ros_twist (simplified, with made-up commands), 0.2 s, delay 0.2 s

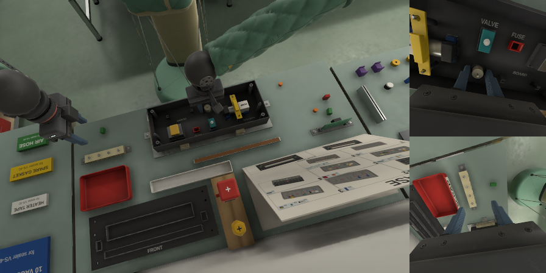R 753 -163 149, 0 0 -100, -97 -23 0, 60. L 633 201 30, 0 0 -100, 23 -97 0, 35. Camera 975 241 665, -34 -7 -94, 1 100 -8

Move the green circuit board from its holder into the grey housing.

right_twist: {linear: {x: 0.000, y: 0.000, z: 0.000}, angular: {x: 0.00, y: 0.00, z: 0.00}}
right_gripper: {position: 0.060}
left_twist: {linear: {x: 0.000, y: 0.000, z: 0.021}, angular: {x: 0.00, y: 0.00, z: 0.00}}
left_gripper: {position: 0.035}
